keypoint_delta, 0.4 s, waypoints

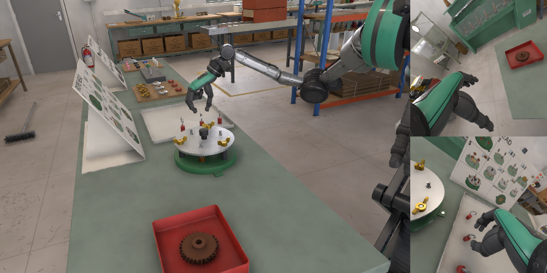R -39 388 985, -1 100 0, -100 -1 -9, 29, tips 15 25 124, 23 69 125, 6 69 125, -10 40 66, -21 39 60. L 279 205 340, 0 100 0, 77 0 63, 96, tips 15 12 123, 21 -106 124, 4 -106 125, -13 -107 122, -28 -104 102. Camera 468, -3 46 89, 100 6 0

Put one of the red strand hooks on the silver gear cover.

R501556500494500500503500500t500500500i500500500m500500500r499500500l500500500 L500500500
